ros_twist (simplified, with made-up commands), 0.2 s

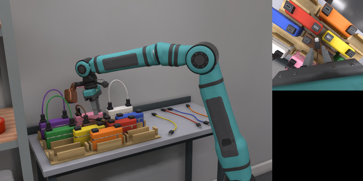R 697 249 142, -15 -8 -98, -49 87 0, 27. Base. Camera -441 1145 645, 67 -69 -27, -72 -69 -3

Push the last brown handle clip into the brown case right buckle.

twist: {linear: {x: 0.001, y: -0.004, z: -0.070}, angular: {x: -0.29, y: 0.58, z: -0.29}}
gripper: {position: 0.027}
cmd_vel: {linear: {x: 0.000, y: 0.000}, angular: {z: 0.00}}
